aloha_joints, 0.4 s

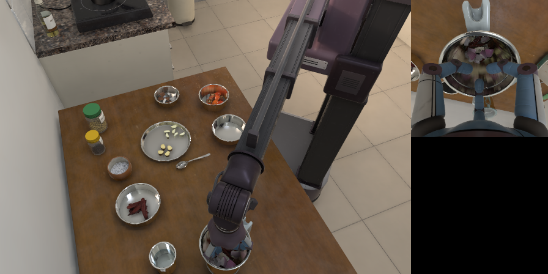R joints -91 230 244 0 -90 -36, 32 914 920, 0 0 -100, -61 79 0, 29, tips 0 -22 132, 20 11 133, -20 11 133. Torso joints 687. Camera -46 1189 1756, 26 -55 -80, -91 -41 -1
[-1.591, 0.230, 0.244, -0.001, -1.567, -0.632, 0.20, 0.000, -0.022, 0.132, 0.020, 0.011, 0.133, -0.020, 0.011, 0.133, 0.687]

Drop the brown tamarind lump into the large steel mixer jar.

[-1.591, 0.230, 0.244, -0.001, -1.567, -0.632, 0.20, 0.000, -0.022, 0.132, 0.020, 0.011, 0.132, -0.019, 0.011, 0.132, 0.733]
